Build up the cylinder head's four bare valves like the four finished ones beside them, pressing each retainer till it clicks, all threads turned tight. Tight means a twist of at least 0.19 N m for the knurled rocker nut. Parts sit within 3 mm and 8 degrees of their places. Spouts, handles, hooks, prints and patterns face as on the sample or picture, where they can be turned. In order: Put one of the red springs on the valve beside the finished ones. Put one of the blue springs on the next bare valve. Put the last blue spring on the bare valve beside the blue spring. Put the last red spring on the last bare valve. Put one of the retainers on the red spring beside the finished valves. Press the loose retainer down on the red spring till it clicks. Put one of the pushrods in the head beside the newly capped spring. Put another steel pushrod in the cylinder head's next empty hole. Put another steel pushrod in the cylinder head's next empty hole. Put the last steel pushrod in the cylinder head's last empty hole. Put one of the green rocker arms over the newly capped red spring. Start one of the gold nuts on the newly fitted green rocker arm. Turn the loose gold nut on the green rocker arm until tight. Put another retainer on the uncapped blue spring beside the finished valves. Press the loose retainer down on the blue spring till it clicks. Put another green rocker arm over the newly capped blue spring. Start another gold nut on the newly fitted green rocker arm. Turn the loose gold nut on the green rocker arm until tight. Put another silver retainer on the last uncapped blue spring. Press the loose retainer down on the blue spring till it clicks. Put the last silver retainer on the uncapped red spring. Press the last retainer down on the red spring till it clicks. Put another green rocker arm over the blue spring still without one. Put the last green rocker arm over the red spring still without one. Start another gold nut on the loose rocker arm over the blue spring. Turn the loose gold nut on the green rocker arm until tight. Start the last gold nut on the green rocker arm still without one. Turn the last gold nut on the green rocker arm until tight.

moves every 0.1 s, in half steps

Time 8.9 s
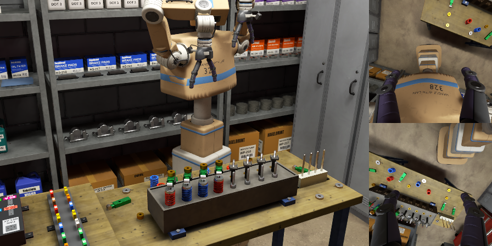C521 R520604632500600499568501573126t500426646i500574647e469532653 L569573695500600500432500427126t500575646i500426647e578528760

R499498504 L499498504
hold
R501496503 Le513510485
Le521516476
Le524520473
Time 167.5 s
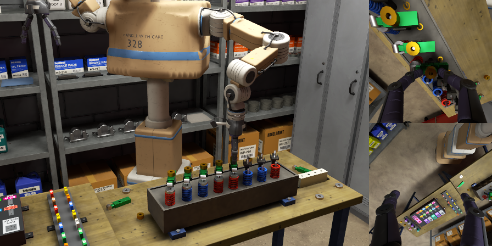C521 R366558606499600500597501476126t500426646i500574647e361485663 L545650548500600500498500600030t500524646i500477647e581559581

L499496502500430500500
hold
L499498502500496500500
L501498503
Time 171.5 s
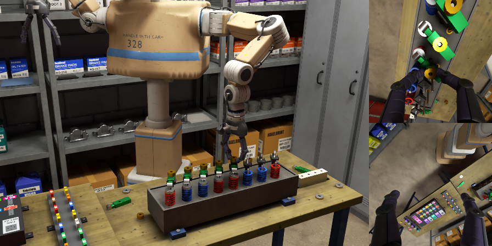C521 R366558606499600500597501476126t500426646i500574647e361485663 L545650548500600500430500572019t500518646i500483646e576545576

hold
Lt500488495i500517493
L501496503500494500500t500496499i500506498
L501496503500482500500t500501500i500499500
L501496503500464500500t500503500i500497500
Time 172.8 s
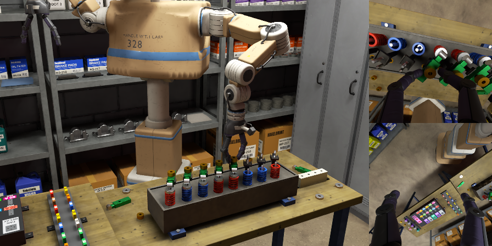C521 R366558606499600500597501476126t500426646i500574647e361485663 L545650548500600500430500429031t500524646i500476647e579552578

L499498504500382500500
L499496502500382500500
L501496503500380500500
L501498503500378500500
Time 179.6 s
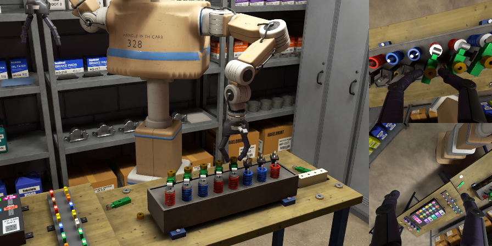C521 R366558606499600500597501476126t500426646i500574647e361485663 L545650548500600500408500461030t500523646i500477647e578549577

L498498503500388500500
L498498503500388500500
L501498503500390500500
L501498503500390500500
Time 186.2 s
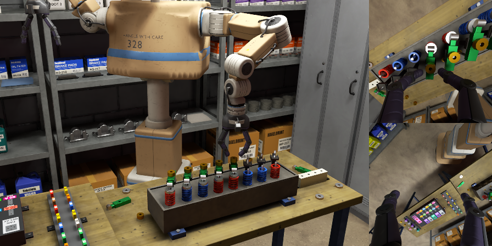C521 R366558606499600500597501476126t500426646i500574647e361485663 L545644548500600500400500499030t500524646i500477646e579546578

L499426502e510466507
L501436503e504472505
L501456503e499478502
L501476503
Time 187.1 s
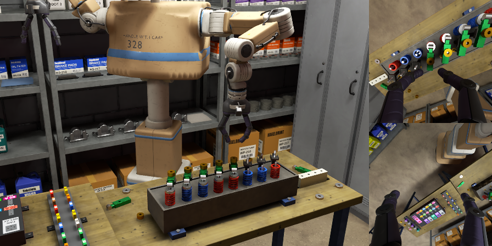C521 R366558606499600500597501476126t500426646i500574647e361485663 L545632548500600500400500499030t500524646i500477646e581539580

B501500496
B503499485
B505499470
B507498455
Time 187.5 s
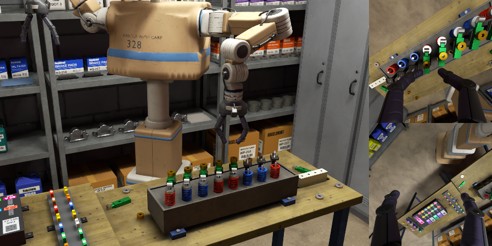C521 R363558610499600500596501472126t500426646i500574647e361485667 L540632544500600500400500504030t500524646i500477646e577539574

B510497442
B512497434
B512497431
B511496431
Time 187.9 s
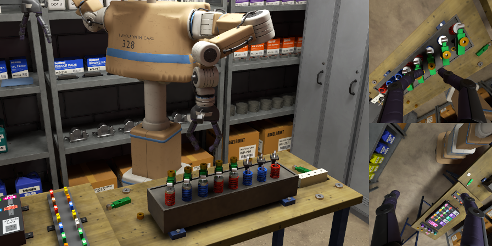C521 R353558626499600500589501454126t500426646i500574647e361485683 L514632529500600500403500522030t500524646i500477646e556539551

B511496433
B510497443
B508498455
B505499469
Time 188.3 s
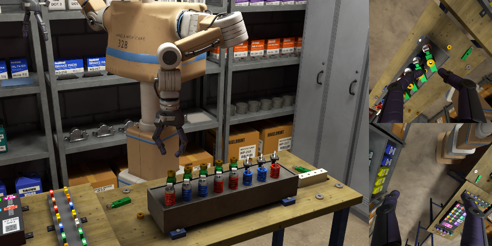C521 R346558644500600500580500440126t500426646i500574647e365485698 L488632520500600500408500539030t500524646i500477646e534539535

B502499485
hold
hold
hold
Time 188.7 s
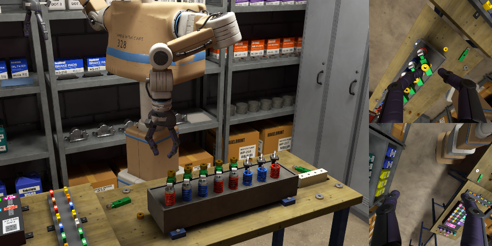C521 R346558647499600500578501438126t500426646i500574647e365485701 L485632519500600500409500541030t500524646i500477646e531539533

hold
hold
hold
hold
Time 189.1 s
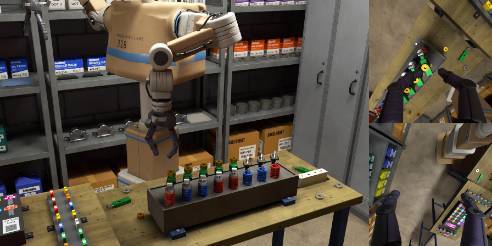C521 R346558647500600500578501438126t500426646i500574647e365485700 L484632519500600500409500541030t500524646i500477646e530539533

hold
R501506503e499508494 L501504503e501526498
R501520503e497522493 L501520503e506560499
R501532503e499534494 L501532503e506580499
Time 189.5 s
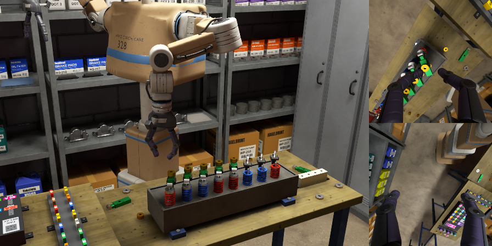C521 R346561647499600500578501438126t500426646i500574647e365487700 L484634519500600500409500541030t500524646i500477646e532544533

R502532501e499536494 L502532501e504580501
R503520502e501524496 L502520501e502558501
R502506504
hold
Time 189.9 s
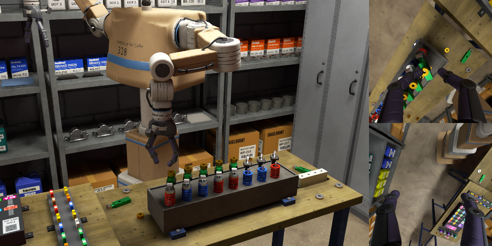C521 R346566647499600500578501438126t500426646i500574647e365492700 L485639519500600500409500541030t500524646i500477646e533557533

hold
hold
hold
L489508519500496500500t500505500i500495501
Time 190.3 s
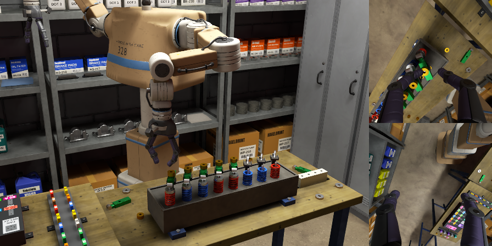C521 R346565647499600500578501438126t500426646i500574647e365492700 L484639519500600500409500541030t500524646i500477646e533556533

L475520536500490500500e475504495
L461536553500486500500i500495500e461500493
L451544564500482500500t500502500e444496490
L448550569500480500500e437510493
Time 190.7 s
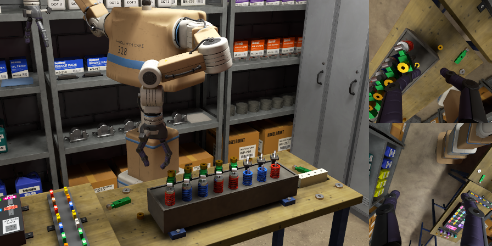C521 R346566647499600500578501438126t500426646i500574647e365492700 L475648531501600500405501530041t500529646i500472647e525557532

L447552570499480502500
L447552573499480502500
L448554571500480500500
L450554570502480501500
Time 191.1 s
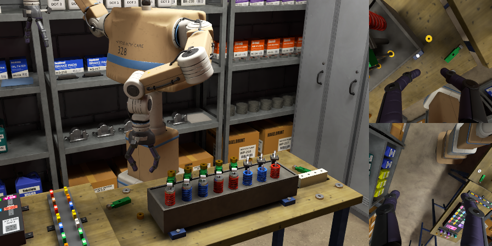C521 R346566647499600500578501438126t500426646i500574647e365492700 L464660545501600500401501516041t500529646i500471646e510564532

L450556570502480501500
L448558569499480502500
L449560567499480502500
L454562563499482502500
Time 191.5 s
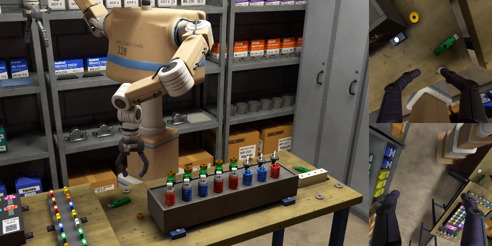C521 R346566647499600500578501438126t500426646i500574647e365492700 L453673560501600500400501501041t500529646i500471646e496576538

L459560556499484502500
L465556547499486502500
L473552540499488502500
L485544526500492500500
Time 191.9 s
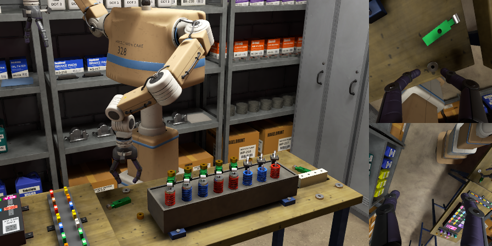C521 R346566647499600500578501438126t500426646i500574647e365492700 L445686569501600500400501491041t500529646i500471646e486586547

L491536516
L495520507
L501506503501500503500
hold
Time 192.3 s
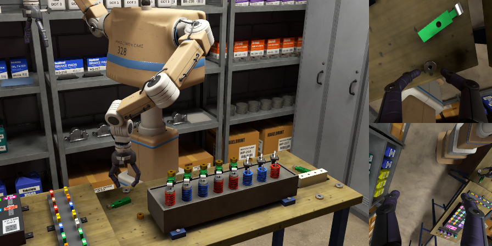C521 R346566647500600500578501438126t500426646i500574647e365492700 L444690570500600500400500490041t500529646i500471646e484590550

hold
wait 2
L504498498
hold
hold
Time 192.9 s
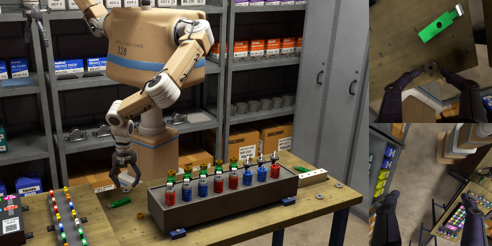C521 R346566647500600500578501438126t500426646i500574647e365492700 L444690570500600500400500490041t500529646i500471646e484590549

hold
L503510499
L503522499
L502524501
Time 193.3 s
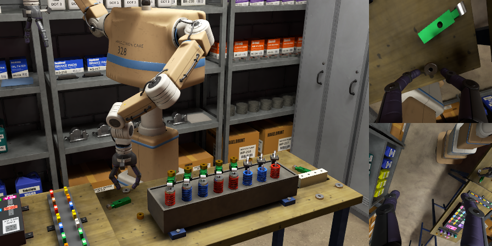C521 R346566647500600500578501438126t500426646i500574647e365492700 L444693570500600500400500490041t500529646i500471646e484591550

L502518501
L504510501
hold
hold
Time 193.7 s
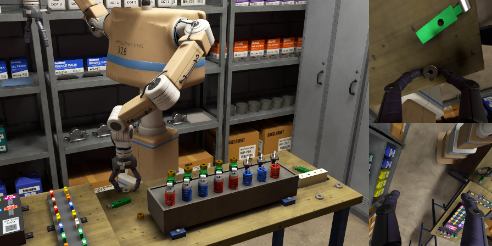C521 R346566647500600500578501438126t500426646i500574647e365492700 L444695570500600500400500490041t500529646i500471646e484592551

L504500501
L503498499i500501501
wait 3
Lt500495500i500506500
hold
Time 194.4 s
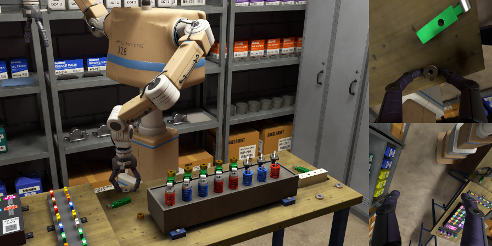C521 R346566647500600500578501438126t500426646i500574647e365492700 L444695570500600500400500490039t500528646i500472647e484592552

L502500501t500494500
Lt500494500i500506500
Lt500494500
Lt500499500i500502500
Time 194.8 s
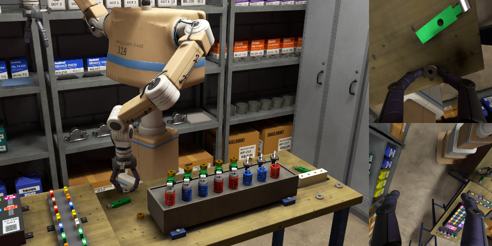C521 R346566647500600500578501438126t500426646i500574647e365492700 L444695570500600500400500490029t500522647i500477647e484592552

Lt500496498i500507498
Lt500492497i500513496
L506496499t500488496i500518494
L511476495500498500500i500517494
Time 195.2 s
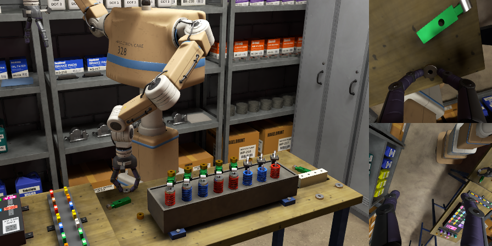C521 R346566647500600500578501438126t500426646i500574647e365492700 L445694570500600500400500490026t500521646i500479646e484592551

L521454488t500488496
L539436476500494500500
L558424465500492500500
L572424460500490500500
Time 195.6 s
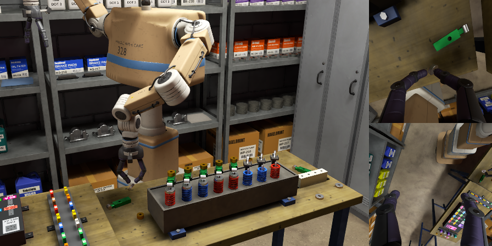C521 R346566647500600500578501438126t500426646i500574647e365492700 L454681564500600500401500486006t500512643i500490643e492585543

L580428458500488500500t500493498i500511497
L583432457501488498500t500496499
L569446467501492498500t500503504i500495506
L535474485501496498500t500503504i500495505
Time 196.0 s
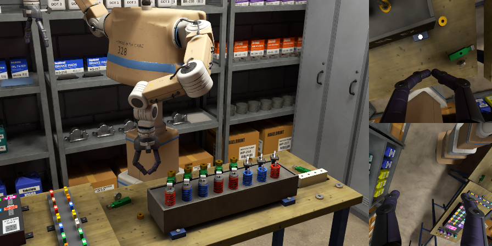C521 R346565647500600500578501438126t500426646i500574647e365492700 L468669556499600500402499479002t500511644i500492645e510576535

L509492497t500501503i500498504
Lt500497501i500503501
Lt500495500i500505500
Lt500494500i500505500
